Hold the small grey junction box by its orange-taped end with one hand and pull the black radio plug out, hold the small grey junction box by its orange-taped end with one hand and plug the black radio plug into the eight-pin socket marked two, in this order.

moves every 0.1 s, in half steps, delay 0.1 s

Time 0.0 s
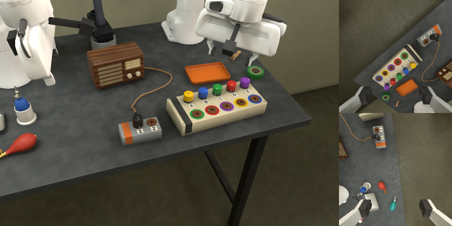C543 R439601392514599503521500402080e388527500 L537617429490599495406492534080e565541547

hold
R503516507501500496500 L485506503498500502500
R509538516504498489500 L464518507492498500500
R517564526506496481500 L443528511487496502500
R522582533507496475500 L428536514483496503500
R525594540507496473500 L420542515481496502500
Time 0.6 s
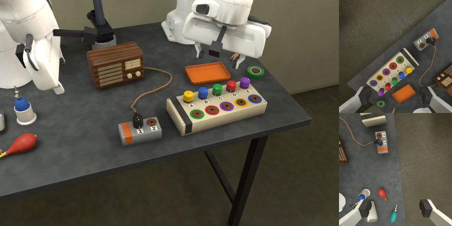C543 R442612396524597507523501403080e386526498 L528622430489599488406493533080e564540548

R525596540508498471500 L414544514481496502476
R527596540508498471500 L416546514481496502500
R527596538508496471500 L418548512479496504500
R529594538508496471500e414516357 L418552510479496504500
R531592539508496471500e409540339 L419554509481496504500
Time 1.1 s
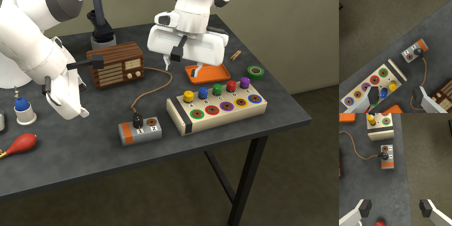C543 R449638406548586515527502404080e373524480 L505634434488595470404497529056e556536545

R533588537507496473500e423566342 L424552505481498504500
R532584533507498475500e439586354 L432552503481498502500
R531576530505498474500e448600370 L439550500481496502500
R530566526505498476500e455606389 L450546496483498503500
R528558522506498479500e459610408 L458544496485498503500
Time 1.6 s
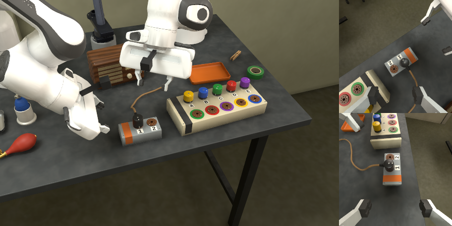C543 R458660416568570522530501405080e354543439 L486648435487588453403500526056e538536532

R527550520506498481500e466608426 L466544495487498504500
R523544517505498485500e470600443 L473538493489500502500
R516530511504500491500e480570466 L485526493494500501500
R506512503501502494500e491532486 L492510498496500501500
R502500500e496506497 L500502500
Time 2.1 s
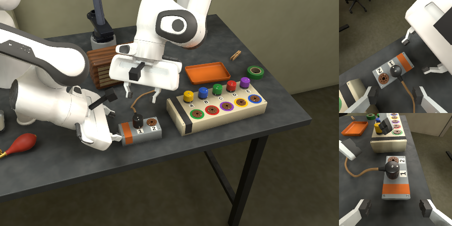C543 R464671420577559526531500405080e346569421 L479658433486582445403500525056e535543521

R500498498500500500500e500498500
R500500500 L500500500502500500500
hold
hold
R502502500 L500502500
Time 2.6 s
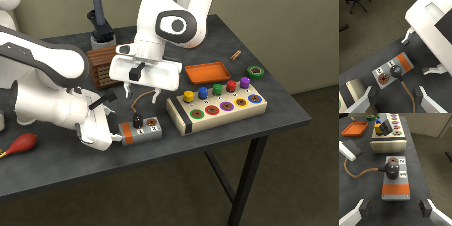C543 R464671420577559525531500405080e345570420 L479658433486582445403500525056e536543521

R510518502 L497514493
R521536506 L496526487
R529544510 L497536483
R529540510 L496536481
R525530509 L496536481
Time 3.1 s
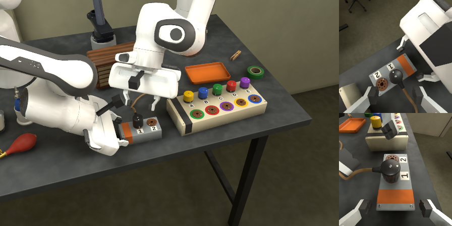C543 R469680422577559526531500405080e350580416 L478665429486582445403500525056e537550515

R521520506 L496532481
R515510505 L497528483
R511504504500500500488 L496520489500500500484
R508502502 L497512493
R508500502 L499506494
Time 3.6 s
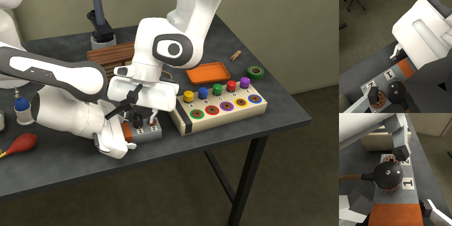C543 R473683423577559526532500405076e353585414 L478671426486582445403500525052e538555510

hold
hold
R500500500500500500460 L500500500498500500460
R500500500500500500460 L500500500
R500500502500500500490 L500500500500500500500
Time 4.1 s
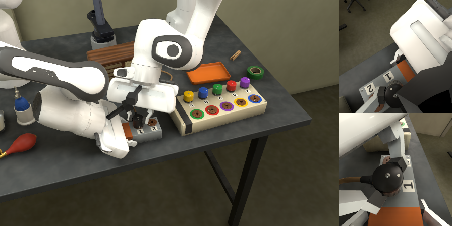C543 R474683423577559526531500405060e354585414 L477672425486582444403500525031e538556510

R500500502500500500490
R500500500500500500490
hold
hold
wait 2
R500504502 L500498500502500500500
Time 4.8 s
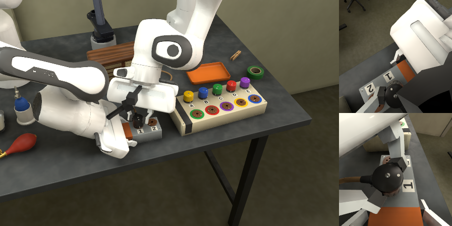C543 R474683423577559525531500405060e354585414 L477672425486582444403500525030e538556510

R502508502 L500494500504500501500
R502510502 L502492502496500497500
R504512503 L500490502491500494500
L500490500500500498500
L500490498511502504500
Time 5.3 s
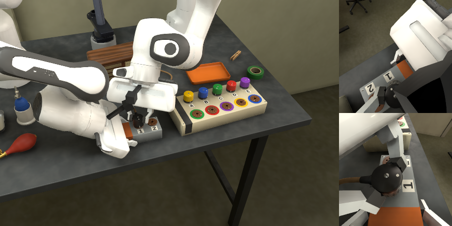C543 R474683423577559526532500405059e354585414 L477672425488581443403503524030e538556510

R502512502 L500490500502500502500
R502514502 L500490502488500498500
L500490500496500499500
L500490498510500502500
R502514502500500502500 L500490500502500500500
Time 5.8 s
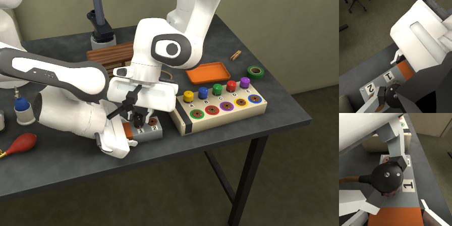C543 R474683423577558526531500405060e354586414 L478671425487583445403501525030e537555510

L500490502488500498500
L500490500498500500500
L500492498509500504500e483492503
L500492500500500500500
L498492502489500496500
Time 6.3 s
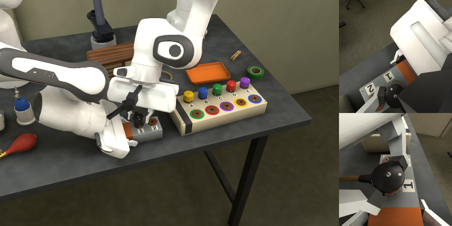C543 R475683423577558525531500405060e354586414 L478671425486583447403500525030e535555510

L500492502498500500500
L500492498509500504500
L500492500502500502500
L498490502488500498500
L500492502496500499500
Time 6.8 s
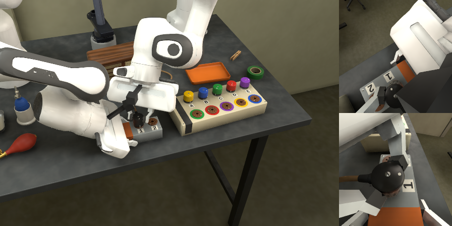C543 R475683423577558526531500405060e354586414 L478671425487582445403501525030e534554510

L500492498509500504500
L500492500502500500500e489492504
L499492504487500495500e495490507
L500490502492500498500
L500490500504500503500
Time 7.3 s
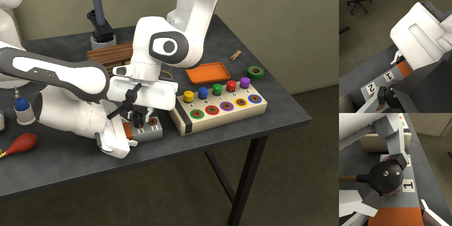C543 R475683423577559526531500405060e354586414 L478670425488581442403503525030e534553511

L500490498506500503500
L498494500
hold
L502502502
hold
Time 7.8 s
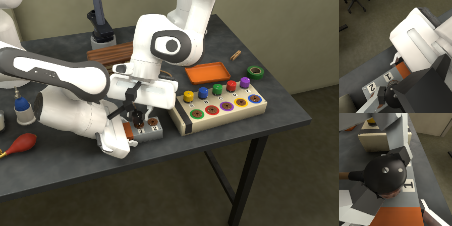C543 R475683423577559526531500405060e355586414 L477668425486582444403501525030e533552512

L502502500
hold
hold
R500510502 L500496500
L500492500500502500500
R500508500 L504494501500508500500
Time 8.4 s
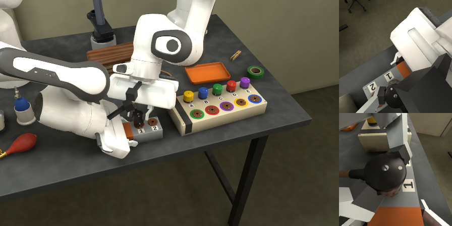C543 R475683423577559526531500405060e355586414 L477668425486582445403501525030e533552512

L507498504500514500500
R500506500 L511498504500522502500
L511498506500530502500
R500504500 L515500505500532502500
L513500505500534502500
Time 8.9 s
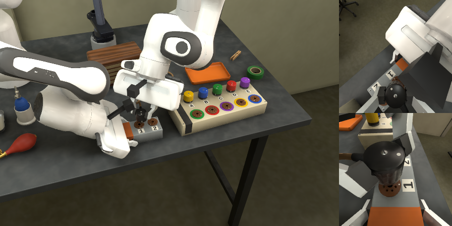C543 R475683423577559526532500405060e355586414 L480667426475582448410501544030e535553512

L513500505500534502500
L515502505500532502500
L513502507498532502500
L513502505498532500500
L513502507500532500500
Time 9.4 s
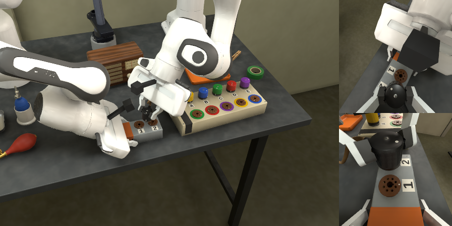C543 R475683423577559526532500405060e355585414 L484667428458581459431501572030e539559508

L513502507500532500500
L513504505500528500500
L509504504500522502500
L506502503500512500500
hold
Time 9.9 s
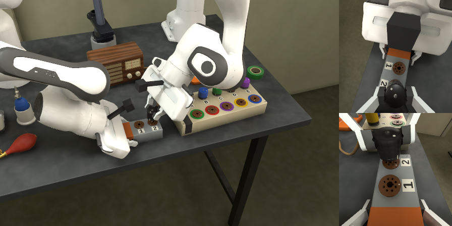C543 R475683423577559526532500405060e355585414 L487668429449580469449500586030e538563505

L498498500500500500500
hold
hold
L500502498498498500500
L500504498498496500500
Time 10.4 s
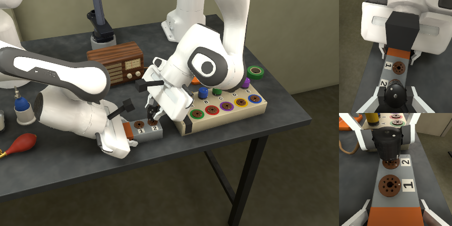C543 R475683423577559526532500405060e355585414 L487668429449580469449501586030e538564505

L500506498
L500508500
L500514502498500500500
L500518500
L500520500
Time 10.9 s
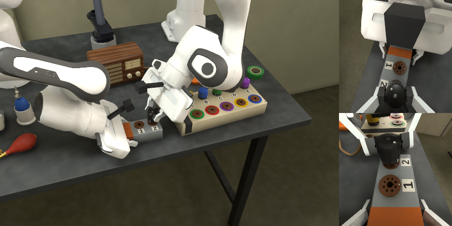C543 R475683423577559526532500405060e355585414 L487669429450580467448503585030e540564505

L500526500
L500526500
L500526500
L500528500
L500528500
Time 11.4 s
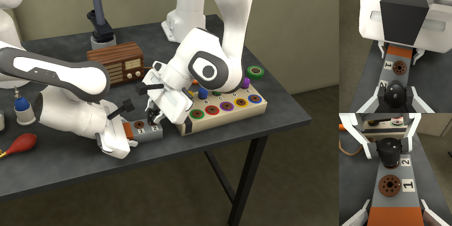C543 R475683423577559526532500405060e355586414 L487671429449580467448502586030e541566505

L500528500
hold
L500524502
hold
hold
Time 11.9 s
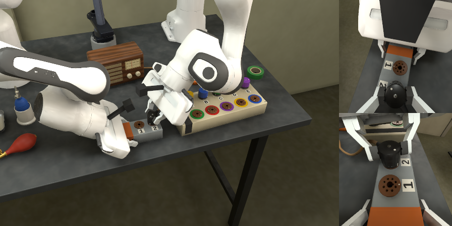C543 R475683423577559526532500405060e355586414 L487672429449580467448502585030e541566504

L500514500
L500506500500500500500
R500502500 L500502500
L500498500
L500496500
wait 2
